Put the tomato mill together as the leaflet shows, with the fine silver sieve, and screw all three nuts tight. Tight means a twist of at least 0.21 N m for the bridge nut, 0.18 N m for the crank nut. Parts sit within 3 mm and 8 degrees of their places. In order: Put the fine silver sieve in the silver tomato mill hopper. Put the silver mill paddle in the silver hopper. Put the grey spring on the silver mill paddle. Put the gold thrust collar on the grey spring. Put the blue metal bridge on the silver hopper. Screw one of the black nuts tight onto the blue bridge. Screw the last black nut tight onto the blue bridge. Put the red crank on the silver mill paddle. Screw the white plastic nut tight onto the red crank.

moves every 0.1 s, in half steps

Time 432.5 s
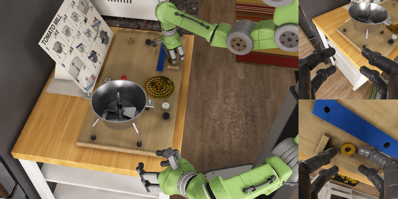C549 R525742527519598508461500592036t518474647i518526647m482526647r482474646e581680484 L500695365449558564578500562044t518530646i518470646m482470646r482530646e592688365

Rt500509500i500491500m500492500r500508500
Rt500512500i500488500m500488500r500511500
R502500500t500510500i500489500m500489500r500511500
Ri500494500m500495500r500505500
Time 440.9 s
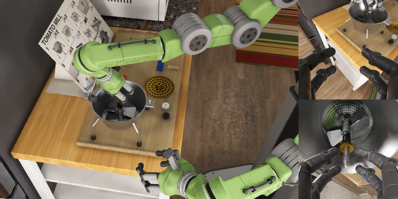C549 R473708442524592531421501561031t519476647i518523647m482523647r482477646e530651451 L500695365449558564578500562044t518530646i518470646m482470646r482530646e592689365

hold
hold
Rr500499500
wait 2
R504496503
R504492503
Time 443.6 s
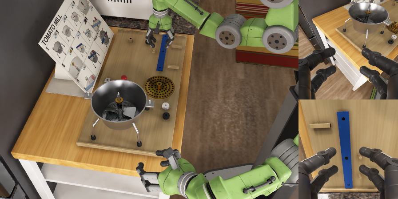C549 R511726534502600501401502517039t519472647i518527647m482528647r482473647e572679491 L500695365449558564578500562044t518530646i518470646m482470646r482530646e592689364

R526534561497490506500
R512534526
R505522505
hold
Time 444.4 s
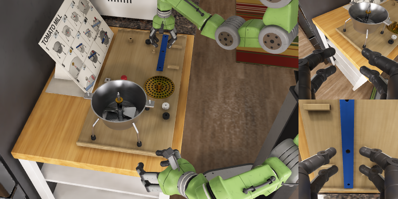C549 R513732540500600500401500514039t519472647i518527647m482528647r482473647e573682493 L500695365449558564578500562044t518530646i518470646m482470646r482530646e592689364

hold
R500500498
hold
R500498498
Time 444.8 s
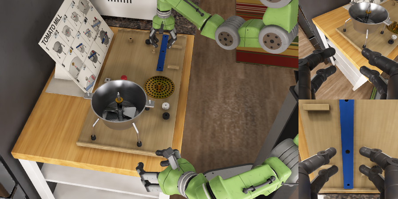C549 R513732540500600500401500514039t519472647i518527647m482528647r482473647e573682493 L500695365449558564578500562044t518530646i518470646m482470646r482530646e592689364

hold
hold
R502514498e502496498
R505532497500502502500
R505542497
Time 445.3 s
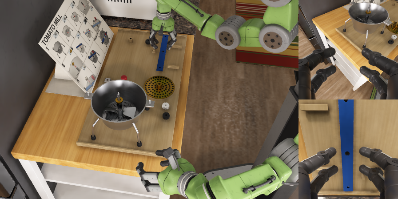C549 R513735539500600500401500514039t519472647i518527647m482528647r482473647e573682493 L500695365449558564578500562044t518530646i518470646m482470646r482530646e592688364

R505542497
R502532498
R502520500500502500500
R502508500
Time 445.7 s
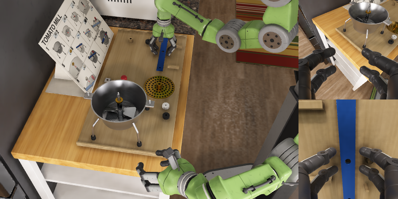C549 R513743539500600500401500515039t519472647i518527647m482528647r482473647e574685492 L500695365449558564578500562044t518530646i518470646m482470646r482530646e592688364

hold
hold
R502498498t500503500i500497500m500497500r500503500
Rt500509500i500492500m500491500r500508500
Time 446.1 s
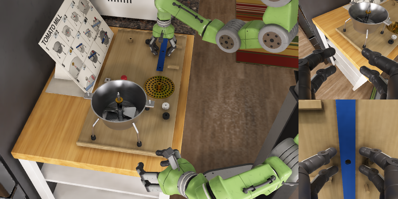C549 R513743539500600500401500515036t519474647i518526647m482526647r482474647e574685492 L500695365449558564578500562044t518530646i518470646m482470646r482530646e592688364

Rt500513500i500488500m500488500r500512500
Rt500509500i500491500m500491500r500509500
Rt500505498i500492497m500492497r500508497
Rr500506497
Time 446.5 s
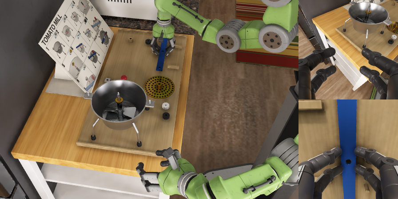C549 R513743539500600500401500515018t519483647i518517646m482517646r482483646e574685492 L500695365449558564578500562044t518530646i518470646m482470646r482530646e592688364

hold
Rt500506498i500493498m500493498r500507498
Ri500492498m500492498r500508498
Rt500505498i500490497m500490497r500510497
Rt500505498i500489496m500489496r500511496
R502500498t500506498i500488496m500488496r500513496
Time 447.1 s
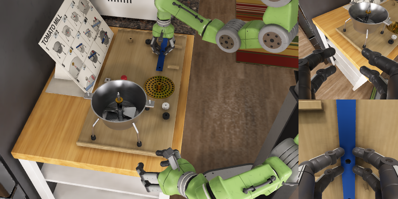C549 R513742539500600500401500515013t519487645i518515645m482515645r482484645e574685492 L500695365449558564578500562044t518530646i518470646m482470646r482530646e592688364

R503482496500498500500t500507497i500487495m500487495r500514495
R500462490500494500500t500508497i500486494m500485494r500515494
R486450463500484502500t500510496i500485493m500484493r500517493
R474450430500470500500i500483493m500483493r500518493
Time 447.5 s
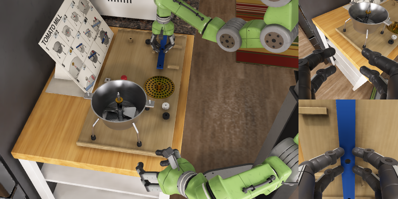C549 R512736536500600500400500510012t519486645i518515645m482515646r482484646e574683491 L500695365449558564578500562044t518530646i518470646m482470646r482530646e592688364

R464452406500458500500t500511495i500482492m500482492r500520492
R457452395498452500500t500512495i500481492m500481492r500521491
R456452391498450500500t500513494i500480491m500480491r500522490
R456452391498452500500t500514494i500479490m500479490r500523489
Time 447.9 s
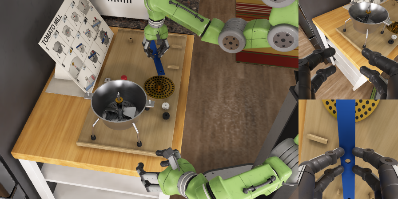C549 R503726515500600500403500477012t519486645i518514646m482514646r482484646e573679485 L500695365449558564578500563044t518530646i518470646m482470646r482530646e592688364

R458452391498452500500t500515493i500477489m500477489r500525488
R458452391498450500500t500516493i500476488m500476488r500526487
R458452391498450500500t500517492i500475487m500475487r500527486
R456452391498450500500i500474486m500474486r500528485e460474475
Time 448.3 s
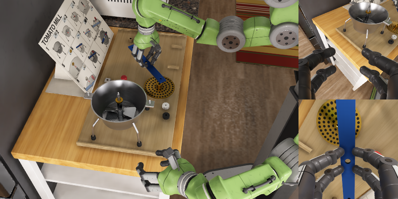C549 R494717492500600500417500444012t519486645i518514646m482514646r482484646e568674480 L500695365449558564578500563044t518530646i518470646m482470646r482530646e592688365

R456452391498450500500t500518491i500473486m500473486r500529485e452474471
R456450391498452500500t500519491i500472485m500472485r500530484
R458452391498452500500t500520490i500470484m500471484r500531483
R458452391498450502500t500521489i500469483m500469483r500532482
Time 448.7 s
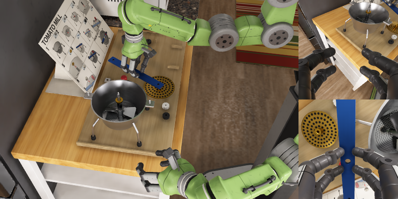C549 R484707468501600500442501418012t519486645i518514646m482514646r482484646e558667473 L500695365449558564578500563044t518530646i518470646m482470646r482530646e592688365

R460452392498450502500i500468482m500468482r500534481
R461452396500454502500t500522488i500467481m500467481r500535480
R465458409500458502500t500523488i500466480m500466480r500536479
R470466426498466502500
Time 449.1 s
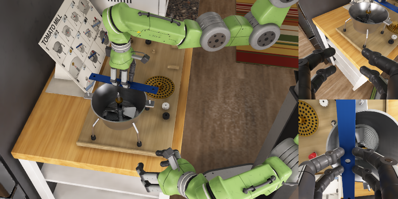C549 R475698446501600501474501404012t519486645i518514646m482514646r482484646e547659464 L500695365449558564578500563044t518530646i518470646m482470646r482530646e592688365

R482488452498478502500
R492510476498488502500
R499522494
R502524500
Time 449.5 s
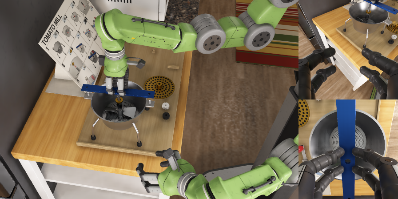C549 R472699439501600500485500401012t519486645i518514646m482514646r482484646e543659461 L500695365449558564578500563044t518530646i518470646m482470646r482530646e592688365

R503516505
hold
hold
Re502472498
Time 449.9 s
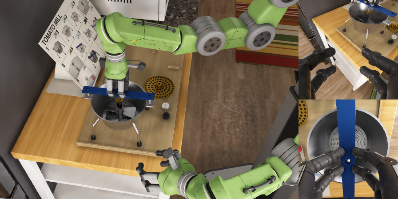C549 R473701439500600499485499401012t519486645i518514646m482514646r482484646e544660461 L500695365449558564578500562044t518530646i518470646m482470646r482530646e592688365

hold
Re500476498
Re500478498
Re500478498
hold
R504498501502500500500
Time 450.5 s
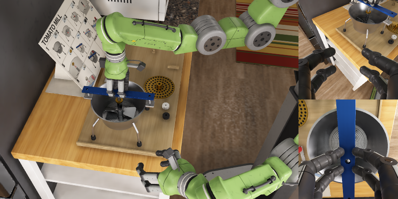C549 R473701439500600499484499401012t519486645i518514646m482514646r482484646e544660461 L500695365449558564578500562044t518530646i518470646m482470646r482530646e592688365

R504498499
R504500499502500502500e501496496
R504502499
R504508501
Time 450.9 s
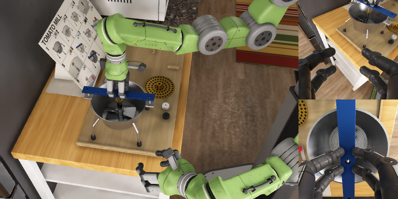C549 R473701439499600501484500401012t519486645i518514646m482514646r482484646e545659460 L500695365449558564578500562044t518530646i518470646m482470646r482530646e592688365

R504510503
R504510503
R502512500
R502514500
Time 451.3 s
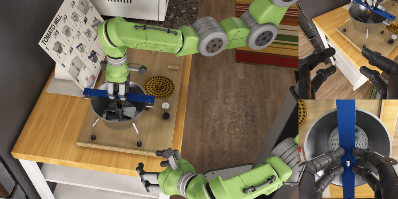C549 R473704439499600501484500401012t519486645i518514646m482514646r482484646e545661461 L500695365449558564578500562044t518530646i518470646m482470646r482530646e592688365

R502516500
R504514503
R504512503
R504508503
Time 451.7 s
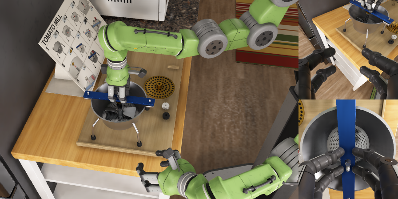C549 R473707439499600501484500401012t519486645i518514646m482514646r482484646e545663461 L500695365449558564578500562044t518530646i518470646m482470646r482530646e592688365

R502502500
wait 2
Rm500467480
Rt500515492i500476487m500476487r500526487
Rt500499499i500496497m500496497r500505497
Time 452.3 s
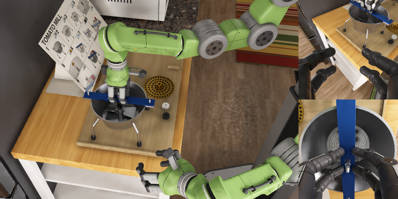C549 R473708439499600501484501401012t519486645i518514646m482514646r482484646e545663461 L500695365449558564578500562044t518530646i518470646m482470646r482530646e592688365

Rt500487501i500512501m500512501r500490500
Rt500485501i500515501m500515501r500488500
Ri500515502m500515502r500488501
Rt500496501i500506501m500506501r500494501
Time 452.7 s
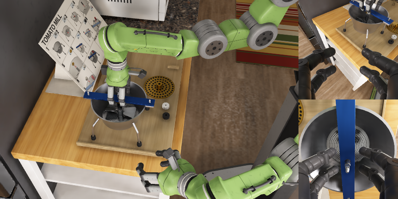C549 R473708439499600501484500401040t519472646i518528647m482528647r482472646e545663461 L500695365449558564578500562044t518530646i518470646m482470646r482530646e592688365

Rm500501500
hold
Rr500501500
R502496502r500501500
hold
R504490501t500501500i500499500m500499500r500501500
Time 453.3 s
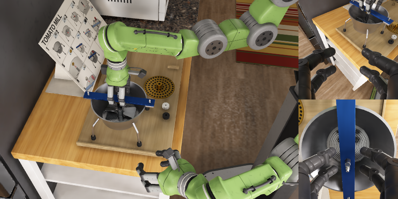C549 R473707439499600501484500401040t519472647i518528647m482528647r482472647e545663461 L500695365449558564578500562044t518530646i518470646m482470646r482530646e592688365

R504472501
R505454505
R513446519500494500500i500499500m500499500r500501500
R526452539500486498500
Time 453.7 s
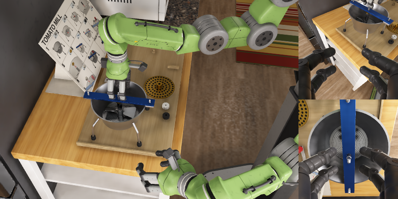C549 R474700440499600501486500401039t519473647i518527647m482527647r482473647e546659461 L500695365449558564578500562044t518530646i518470646m482470646r482530646e592688365

R546474571500472498500
R564502596500456498500
R574528602498436498500e569536545
R573544592500416498500
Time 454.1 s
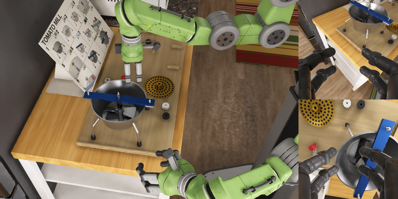C549 R485699457499600500517500401038t519473647i518527647m482527647r482473647e558662470 L500695365449557564578500562044t518530646i518470646m482470646r482530646e592688365

R565558570500402498500
R556568550503394496500e554556517
R551570531503390496500
R550568517502390498500e554540507
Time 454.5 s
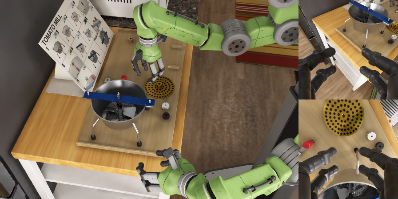C549 R498712469500600500580500440038t519473647i518527647m482527647r482473647e570675474 L500695365449558564578500562044t518530646i518470646m482470646r482530646e592689364

R552568495500392500500
R551564474500396500500e551544499
R549556452500408500500
R542546436500424500500
